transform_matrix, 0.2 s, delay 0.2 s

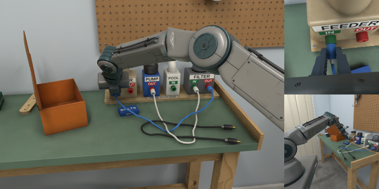R 536 633 880, 53 19 -82, 36 -93 2, 16. Camera -285 277 1333, 85 26 -46, 28 -96 -1
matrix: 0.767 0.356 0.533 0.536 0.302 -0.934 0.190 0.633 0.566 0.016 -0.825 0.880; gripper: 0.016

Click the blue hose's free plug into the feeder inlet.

matrix: 0.757 0.356 0.548 0.535 0.294 -0.935 0.200 0.631 0.584 0.010 -0.812 0.880; gripper: 0.000
